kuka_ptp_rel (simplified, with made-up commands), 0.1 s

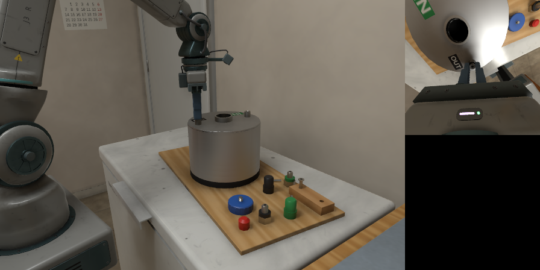R joints -15 15 -21 109 6 57 31, 503 -19 207, 0 0 -100, -63 -77 0, 13. Torso joints 534. Camera -22 -591 416, 65 69 -33, 72 -70 -4

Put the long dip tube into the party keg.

PTP_REL {A1 0.00, A2 0.01, A3 0.01, A4 0.05, A5 0.03, A6 -0.07, A7 0.00}
GRIP(27.6)
